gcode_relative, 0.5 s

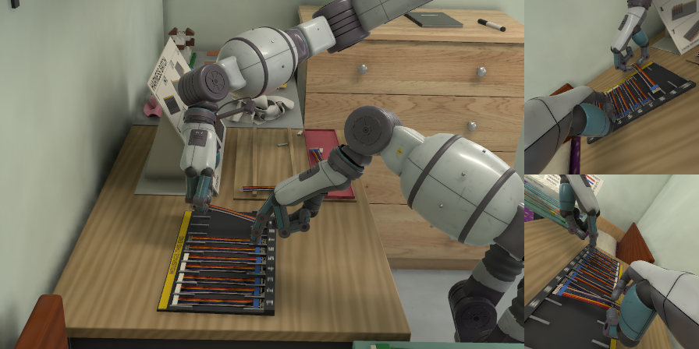R 696 45 60, 0 6 -100, 13 99 6, 8, tips 24 38 133, 26 76 135, 9 56 79. L 512 199 77, -2 1 -100, -100 -2 2, 0, tips 44 -96 117, 40 -136 150, 7 -50 81. Base. Camera 594 1237 697, -1 -91 -42, -100 0 3

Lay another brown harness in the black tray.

T1 G91 G1 X-1.9 Y0.0 Z-36.4 A0.0 B0.0 C0.0 S0.0
